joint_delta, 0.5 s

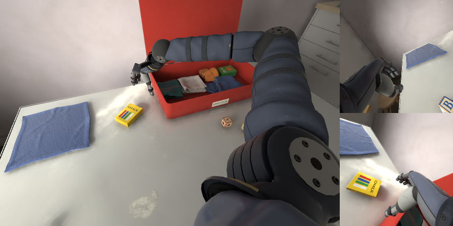R joints 107 68 -117 98 74 -43 33, 594 -376 126, 4 0 -100, 99 9 4, 92, tips 15 -7 124, 21 100 125, 4 100 125, -13 101 122, -28 100 104. L joints 46 88 -66 137 11 -31 82, 471 252 134, 41 -26 -87, -87 18 -46, 30, tips 15 -25 124, 21 -69 125, 4 -70 125, -13 -69 122, -28 -72 109. Torso joints 584. Base. Head -45 46. Camera 107 -57 556, 49 -49 -72, -71 -71 0

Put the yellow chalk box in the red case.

R458429498498495532510499t500500500i500500500m500500500r500501500l500500500 L500500500500500500500501t500500500i500500500m500500500r500500500l500500500 B500500500
